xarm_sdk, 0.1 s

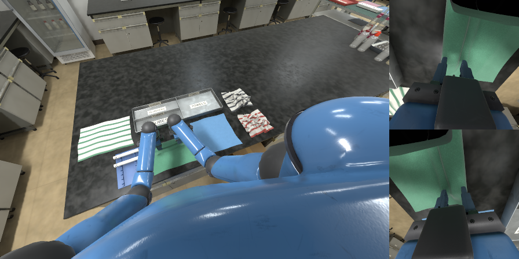R 504 -67 828, 0 0 -100, 100 -1 0, 34. L 506 67 828, 0 0 -100, -100 1 0, 34. Base. Head -21 59. Camera 93 -25 1625, 48 -19 -86, -36 -93 0
right.set_servo_cartesian([504.5, -67.4, 827.8, -179.8, 0.0, 89.2])
right.set_gripper_position(309)
left.set_servo_cartesian([505.9, 67.3, 827.7, -179.8, 0.3, -90.6])
left.set_gripper_position(309)
base.move(0.0, 0.0, 0.0)
head.move(-21.3, 59.0)

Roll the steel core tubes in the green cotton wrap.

right.set_servo_cartesian([520.8, -67.2, 826.4, -179.8, 0.0, 89.2])
right.set_gripper_position(246)
left.set_servo_cartesian([521.9, 66.5, 826.3, -179.8, 0.3, -90.6])
left.set_gripper_position(245)
base.move(0.1, -0.1, 0.0)
